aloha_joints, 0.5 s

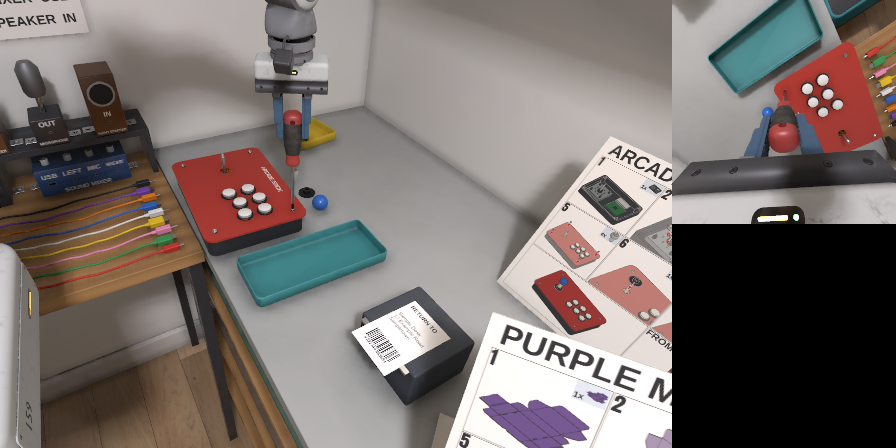R joints -25 35 93 0 51 -39, 583 250 223, 1 1 -100, -90 44 0, 31. Torso joints 570. Base. Camera 319 -346 554, 40 66 -63, 88 -48 6
[-0.444, 0.618, 1.617, 0.006, 0.895, -0.678, 0.28, 0.570, 0.000, 0.000, 0.000]

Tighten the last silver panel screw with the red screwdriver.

[-0.449, 0.618, 1.620, 0.001, 0.900, 0.486, 0.20, 0.570, 0.000, 0.000, 0.000]
